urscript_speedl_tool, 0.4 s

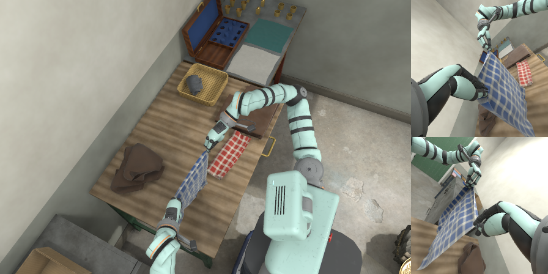R -31 951 501, -29 93 -22, -73 -37 -58, 0, tips 11 46 100, 17 49 105, 4 32 99. L -137 951 289, 1 93 36, -4 36 -93, 0, tips 12 -33 105, 18 -38 104, 4 -39 106. Base. Camera 2148, -4 86 50, 100 5 0

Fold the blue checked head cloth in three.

speedl(in_tool([0.155, -0.073, -0.015, 0.11, 0.05, -0.15]), a=5) # right
rq_move(255) # right
set_thumb([0.000, 0.000, 0.000]) # right
set_index([0.000, 0.000, 0.000]) # right
set_middle([0.000, 0.000, 0.000]) # right
speedl(in_tool([0.158, 0.068, -0.011, -0.11, 0.04, 0.11]), a=5) # left
rq_move(255) # left
set_thumb([0.000, 0.000, 0.000]) # left
set_index([0.000, 0.000, 0.000]) # left
set_middle([0.000, 0.000, 0.000]) # left
set_base([0.000, 0.000, 0.000])
